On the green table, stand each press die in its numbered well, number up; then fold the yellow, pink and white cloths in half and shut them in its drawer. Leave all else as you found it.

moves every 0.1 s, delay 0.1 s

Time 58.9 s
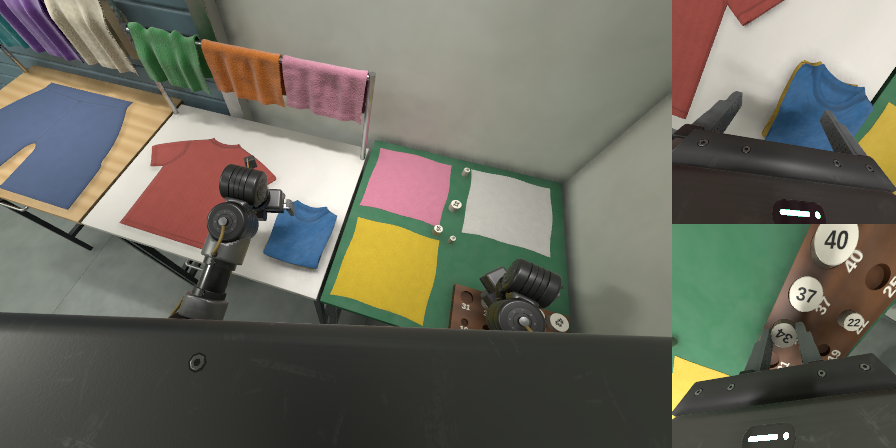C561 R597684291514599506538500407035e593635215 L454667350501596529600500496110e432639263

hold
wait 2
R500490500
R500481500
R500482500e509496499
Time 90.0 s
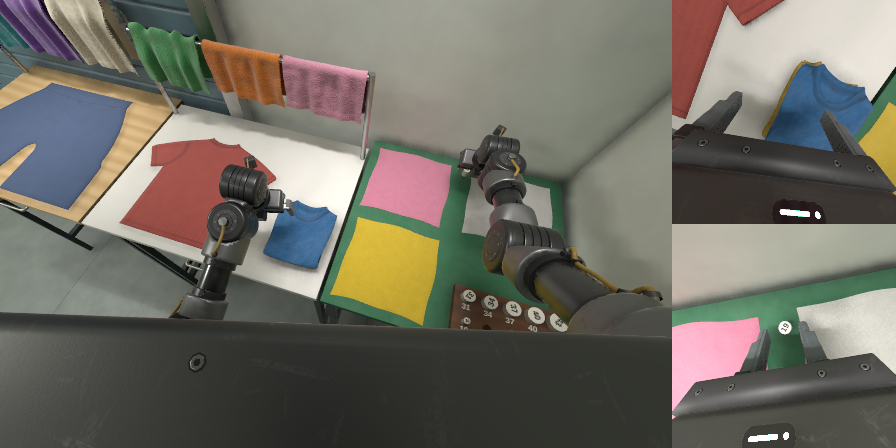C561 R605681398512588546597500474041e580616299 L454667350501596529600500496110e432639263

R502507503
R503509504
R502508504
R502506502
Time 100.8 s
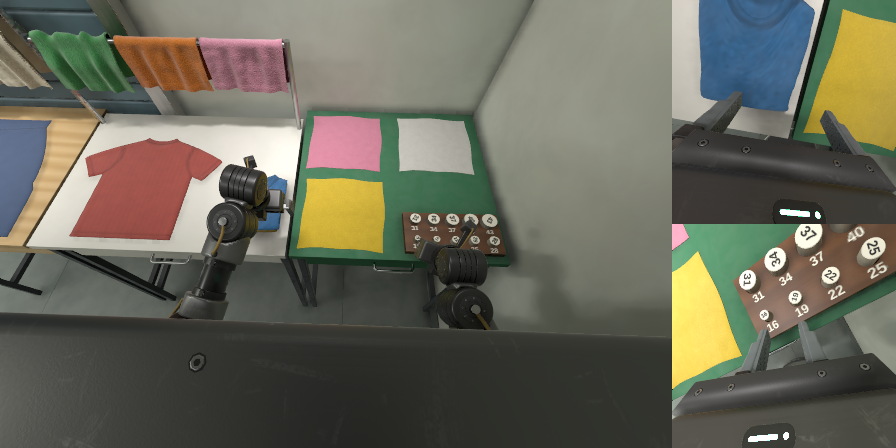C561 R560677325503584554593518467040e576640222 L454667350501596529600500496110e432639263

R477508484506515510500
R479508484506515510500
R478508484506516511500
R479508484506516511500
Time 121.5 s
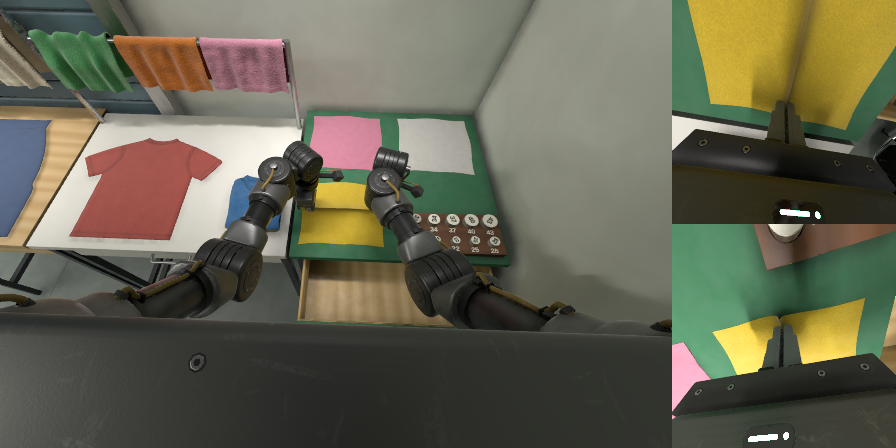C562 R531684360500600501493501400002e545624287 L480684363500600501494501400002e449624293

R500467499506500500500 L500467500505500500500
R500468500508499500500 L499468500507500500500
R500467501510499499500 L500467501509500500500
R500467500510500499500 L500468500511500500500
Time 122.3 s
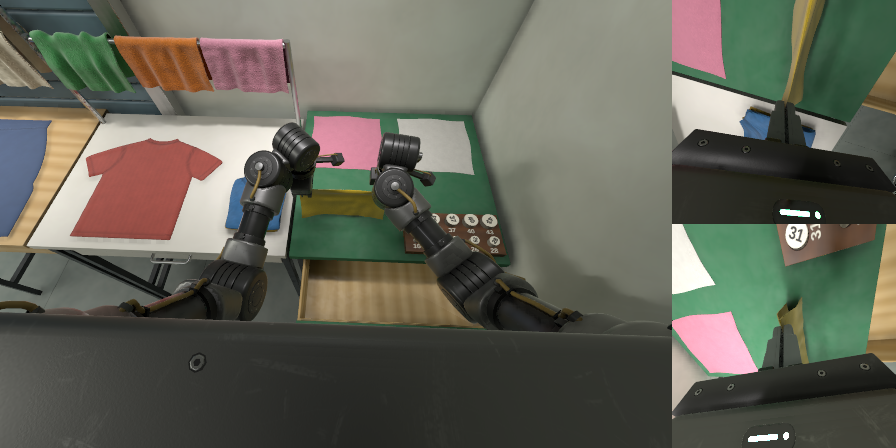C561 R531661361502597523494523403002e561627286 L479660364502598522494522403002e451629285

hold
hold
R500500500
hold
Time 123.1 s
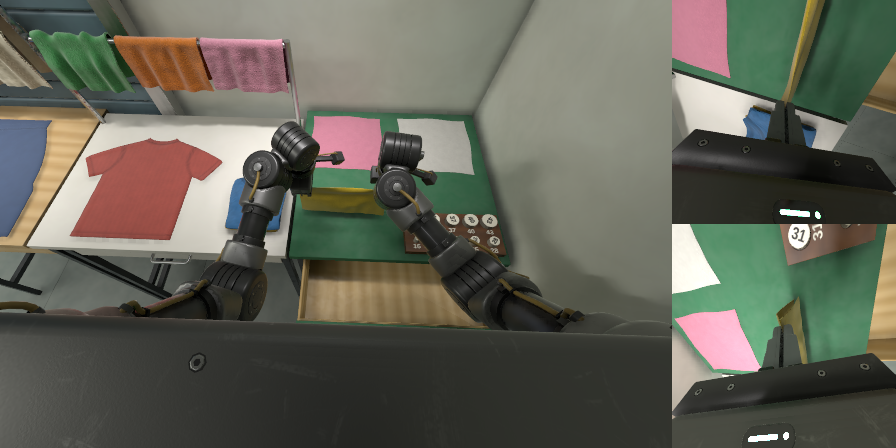C561 R531659361502597524494524403002e563627286 L479659364501597524494524403002e451629284

L500499500501500500500
hold
L500500500
hold
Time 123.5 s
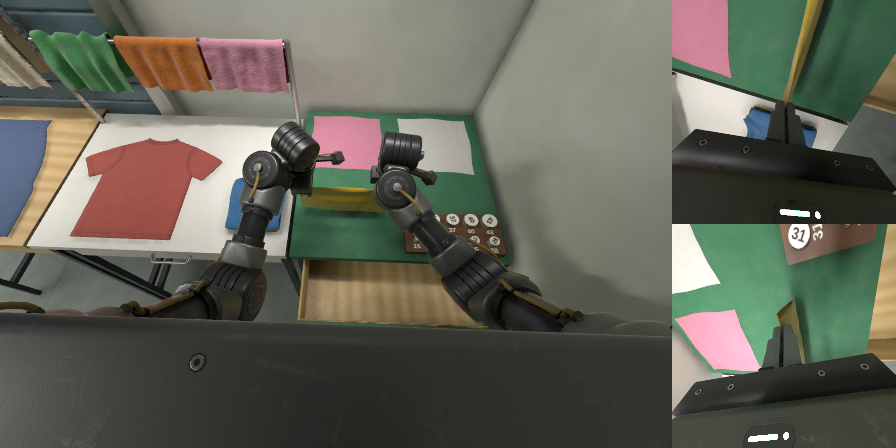C561 R531659361502597524494524403002e563627286 L479659364501597524494524403002e451629284

R500500496 L500501496
R500500490 L500500490
R500501481 L500501481
R501501474501500500500e518508485 L501500475
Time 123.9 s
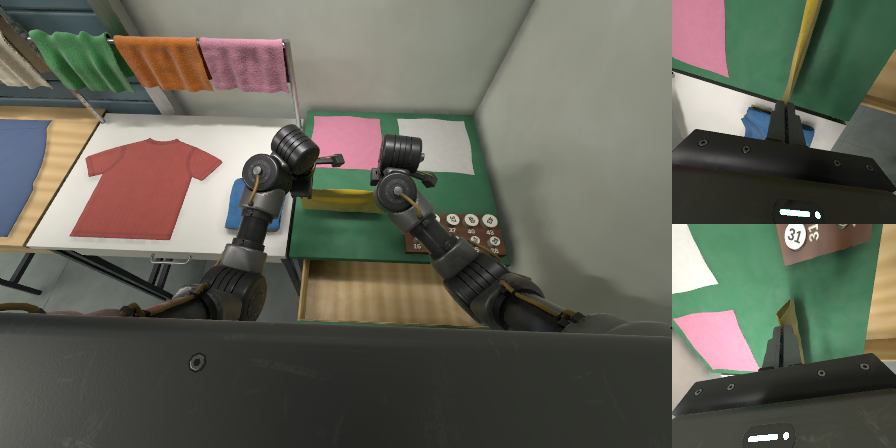C561 R531659358502597524494524403002e564628285 L479659361501597524494524403002e451630283

R501501470e521509484 L501501470e496513474
R501501470e521507485 L501501470
R501501471e521505488 L500502470501499500500
R501502471e520503488 L501502471
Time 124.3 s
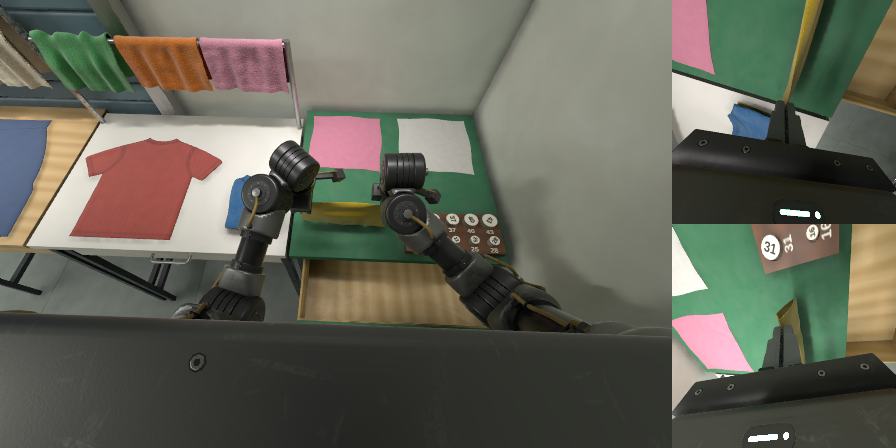C561 R531659348502597525494525403002e572630281 L480659351501597525494525403002e450634274

R503504471e520504487 L502504471
R504506472499499500500e518503486 L504506472499500500500
R506509473e516504484 L506509473
R508511474498500501500e515504483 L508511474498500500500
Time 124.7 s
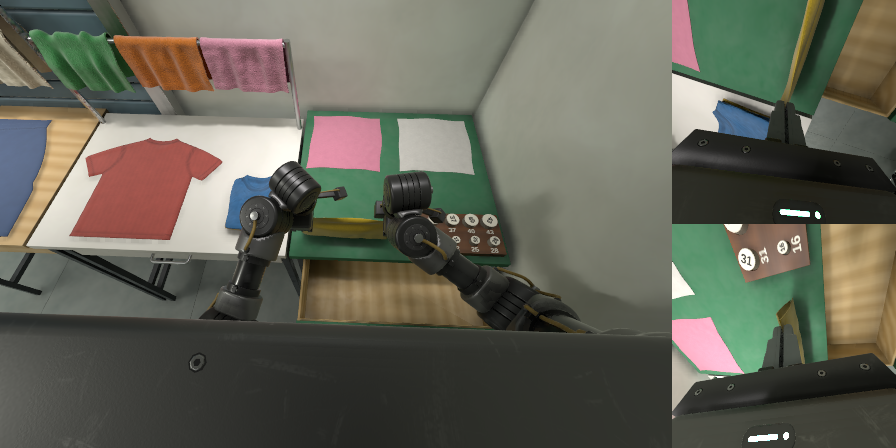C561 R532661337502597525495525403002e580632275 L481661340501597525495525403002e449638265

R509513474e515505481 L509513474498500500500
R509513475498500500500 L509513475498500500500
R509513476498500500500 L509514475498500500500
R509514477498500500500 L509514476498500500500
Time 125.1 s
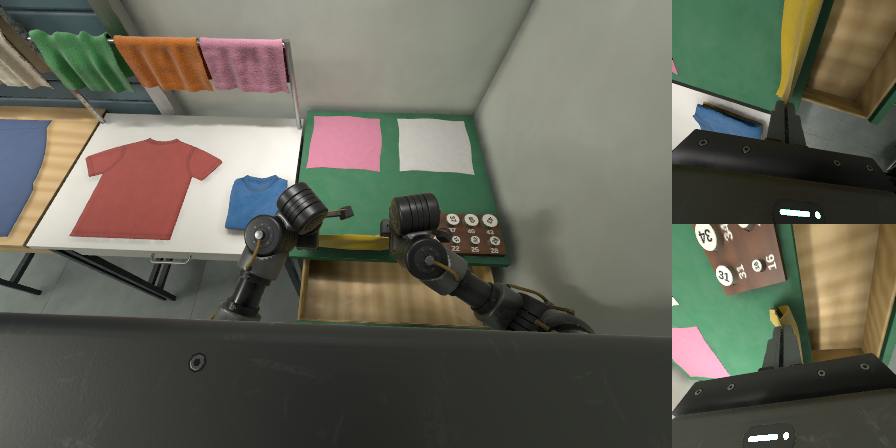C561 R535666327501597522495522403002e585633268 L484666330501597523495523403002e447639258

R508517480498500500500 L508517479498500500500
R506520484498500500500 L506519484498500500500
R503523490498500500500 L503524489498500500500
R501527494497500500500 L501527494497500500500
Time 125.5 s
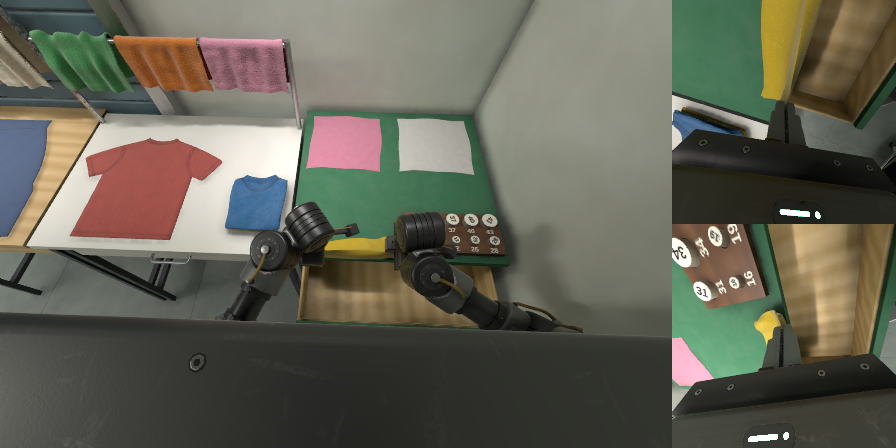C561 R538673320501598520495520402002e588635261 L487673322501598520495520402002e444641253

R500528497 L500529497
R500529498498500500500 L500529499498500500500
R500525499 L500525499498500500500
R500519499499500500500 L500519499
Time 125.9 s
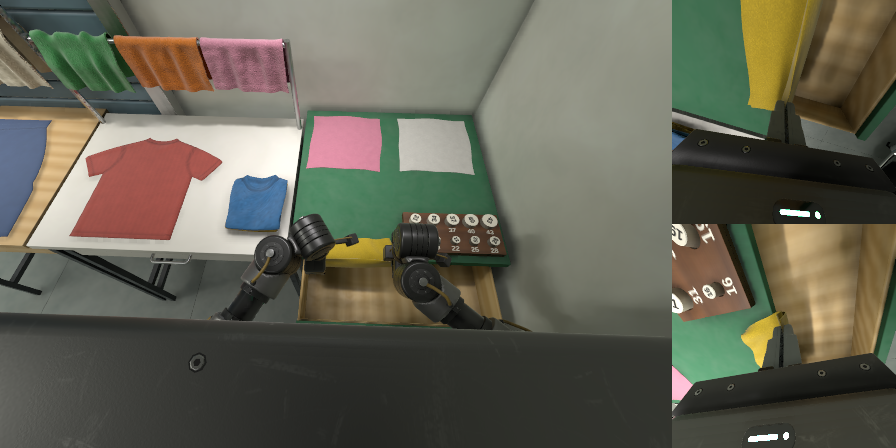C561 R538683318500599516495516401002e581639252 L487684321500599517495517402002e439641254

R500516498499500499500 L500516498498500499500
R500517496498500499500 L500516497498500500500
R500518494497500500500 L500518494497500500500
R500517493 L499518493498500500500
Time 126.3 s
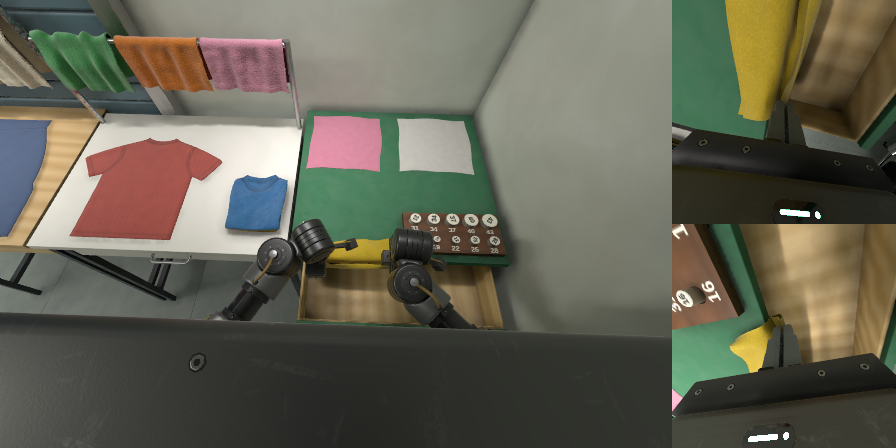C561 R538690317501599514495514401002e574640248 L487690320500599514495514401002e438641254

R499517491497500500500 L499517491497500500500
R499516489497500500500 L499516489497500500500
R499515488497500500500 L500515488497500500500
R500515487497500500500 L499515487497500500500
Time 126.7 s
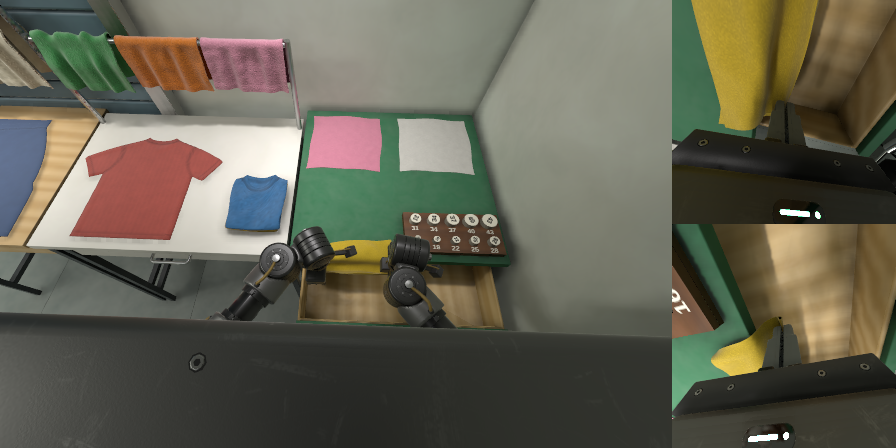C561 R538697314501599510495510401002e568642243 L487697317500599510495510401002e437641254

R499514487498500500500 L499514487
R500514486498500500500 L499514486498500500500
R499514486498500500500 L499514486498500500500
R499514486498500500500 L500513486498500500500
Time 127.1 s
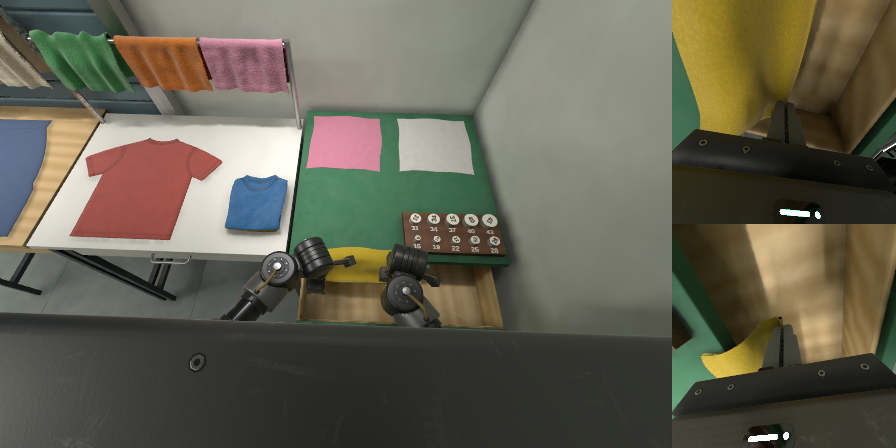C561 R538702309500600507495507400002e564642238 L487702312500600508495508400002e435641252

R499514485498500500500 L500514485498500500500
R499513485498500500500 L499513485498500500500
R500512485498500500500 L499513485498500500500
R499512485 L499512484498500500500
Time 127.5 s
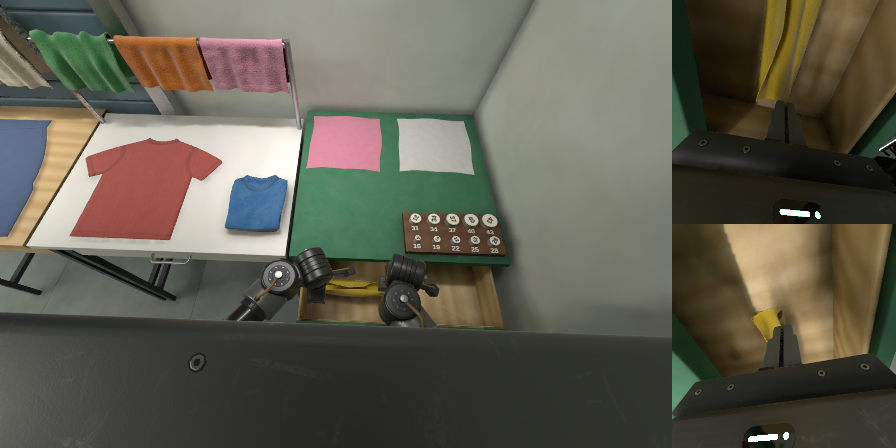C561 R537708303500600505495505400002e560642233 L486708306500600505495505400002e433641250

R499512484498500500500 L499512484498500500500
R499512484498500500500 L499512484498500500500
R500512484498500500500 L499512484498500500500
R499512484498500500500 L499511484498500500500
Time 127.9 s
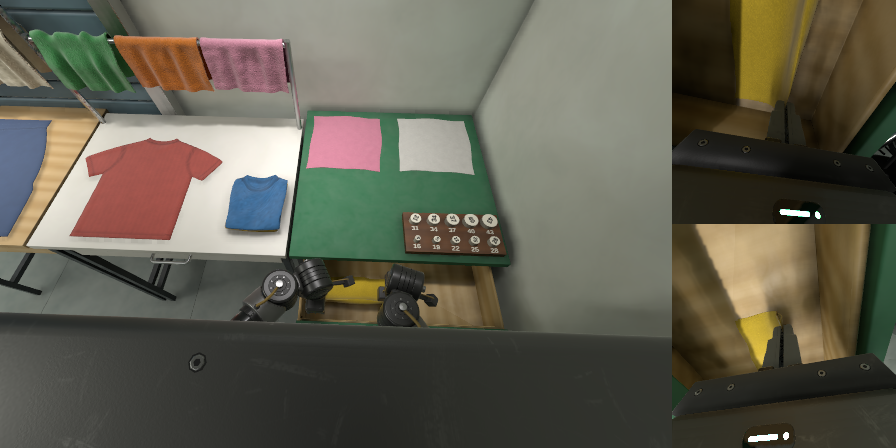C561 R537712297500600502495502400002e557641228 L486712300500600502495502400002e431642248

R499508488 L499508488498500500500
R500504494499500500500 L500504494
hold
L501500500
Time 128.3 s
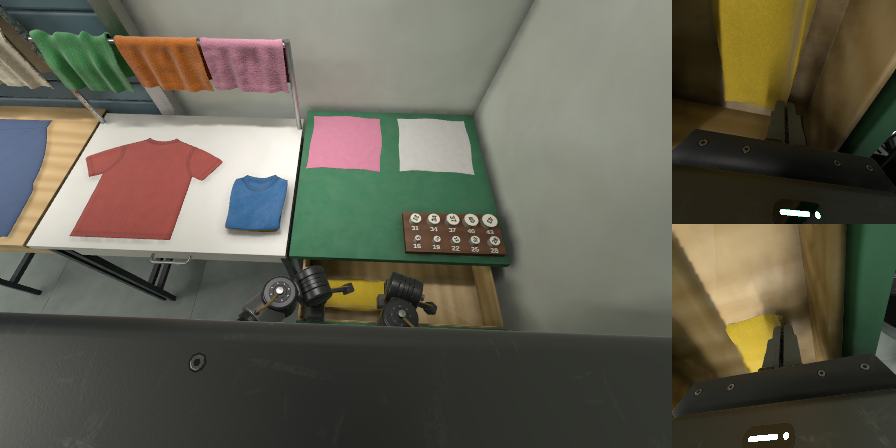C561 R537715293500600501495501400002e555641224 L486715296500600501495501400002e430642247

R500500500
R500500500500500500540 L500500500500500500540
hold
hold
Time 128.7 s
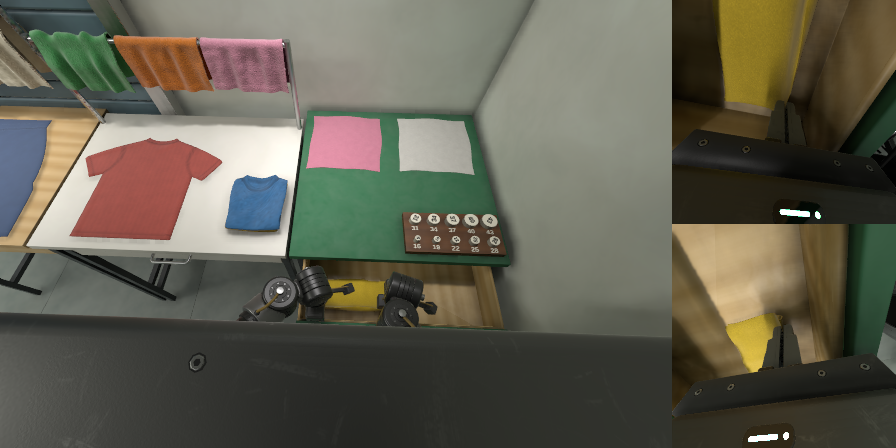C561 R537715293500600501495501400002e555641224 L486715296500600500495500400002e430642247

hold
hold
hold
hold
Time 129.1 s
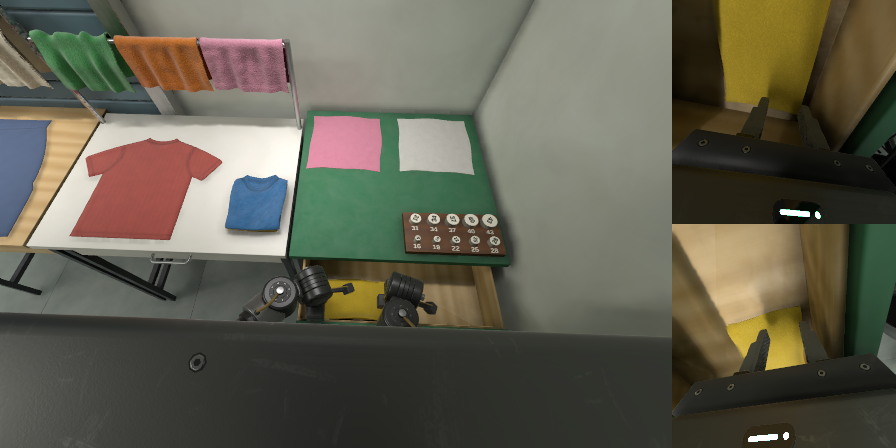C561 R537715293500600500495500400042e554641224 L486715296500600500495500400042e430642247

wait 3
R500489500 L500490500
R500477501 L500478501
R500464503 L500464501
R500456503 L501456502
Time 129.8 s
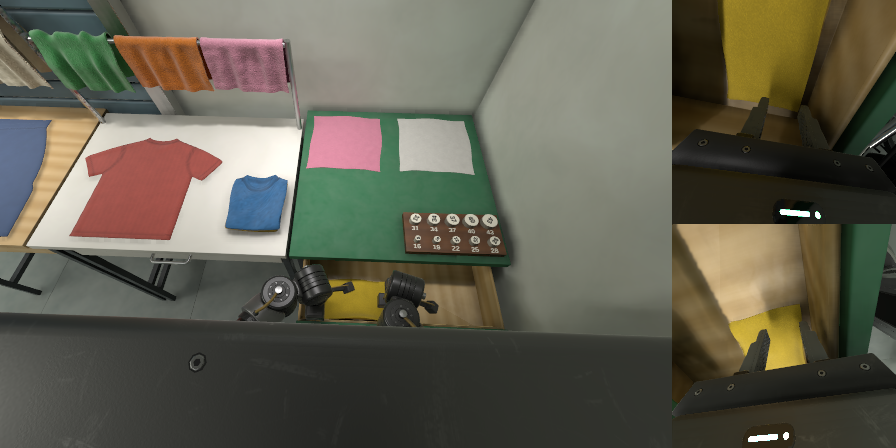C561 R537711294500600501495501400042e559641225 L486711296500600500495500400042e431642245

R500451503 L501451503
R501452504 L500451505
R500457513500499500500 L498456514501500501500
R497463524502500500500 L497463525503500501500
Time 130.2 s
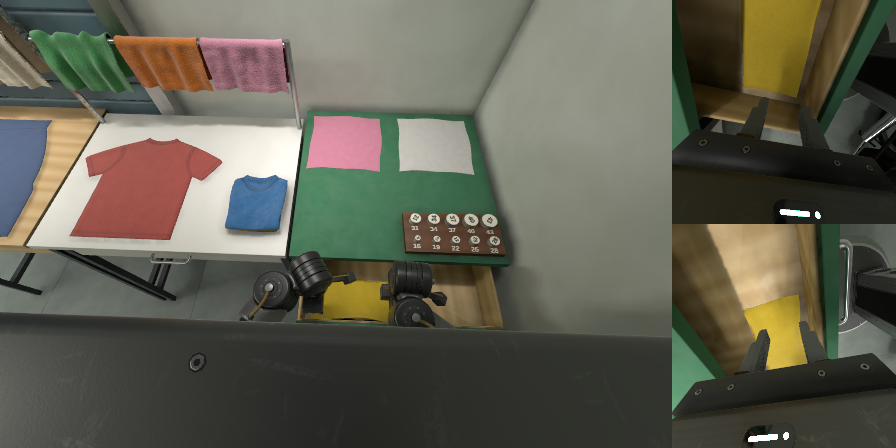C561 R537694295500600501495501400042e582640240 L486694297501600501495501400042e439642237

R494469536504500500500 L496470537505500500500
R494474543505500500500 L495474544505500500500
R494476547506500500500 L495476547506500500500
R495476547506500500500 L495476547506500500500
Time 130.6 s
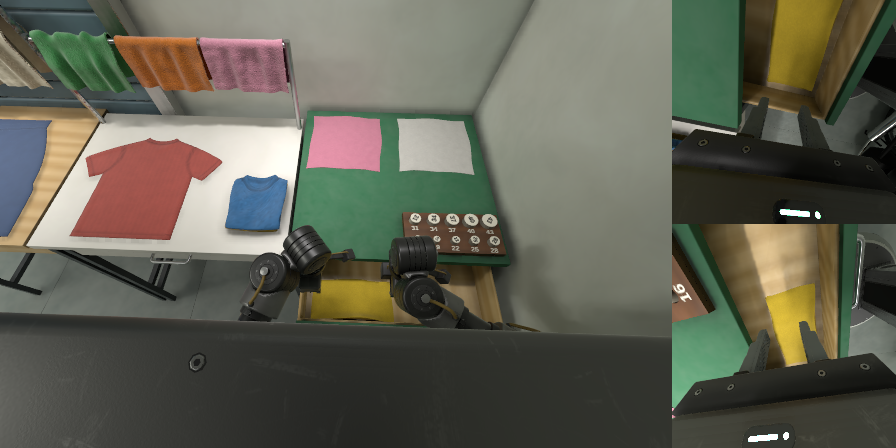C561 R536681307501600506495506400042e585638254 L485681310501600506495506400042e446641243

R495476547506500500500 L495476546506500500500
R494475547506500500500 L495476546506500500500
R494476546506500500500 L494476546506500500500
R495476546506500500500 L495476547506500500500
